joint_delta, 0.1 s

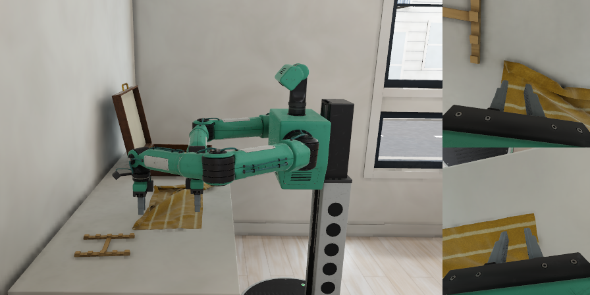R joints 89 -14 -92 78 -90 88 -89, 467 237 72, -1 0 -100, 0 100 0, 30. L joints 93 40 -98 83 93 -83 -135, 680 261 69, 1 0 -100, 4 -100 0, 30. Torso joints 582. Base. Camera 405 1667 686, -2 -97 -25, -100 1 2

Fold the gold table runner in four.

R498493498492497497499500 L500501502503500499481500 B500500500
